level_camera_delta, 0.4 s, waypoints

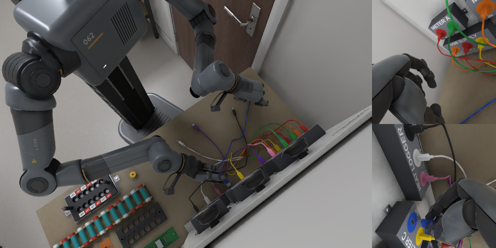R 61 762 68, 98 3 -20, -2 100 6, 2, tips 15 37 123, 24 55 125, 6 56 125, -13 42 57. L 177 746 340, 18 97 17, -97 15 19, 15, tips 17 -25 107, 26 -68 109, 6 -44 74, -13 -40 67. Base. Camera 911, -7 94 33, 100 8 0

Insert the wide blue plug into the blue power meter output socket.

R508499488501499501498t507540478i498479489m500480488r500499500 L500500500500500500501i500500500m500500499r500500500 B500500500
